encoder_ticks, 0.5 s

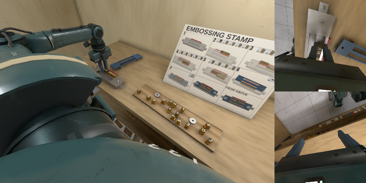R joints 40 112 -14 123 -60 103 -154, 260 -404 257, 0 0 -100, 0 100 0, 110. L joints 95 101 -101 89 89 -83 -92, 298 617 38, 0 0 -100, 99 17 0, 19. Torso joints 334. Base. Head 49 47. Camera 81 61 442, 45 52 -73, 76 -65 0
2502,3325,1894,3450,1370,3219,300,110,3124,3196,896,3063,3061,1099,1001,19,334,0,0,2048,2609,2581

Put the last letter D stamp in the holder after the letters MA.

2502,3325,1894,3450,1370,3219,299,110,3134,3204,947,3113,3056,1038,1046,19,334,0,0,2048,2609,2581
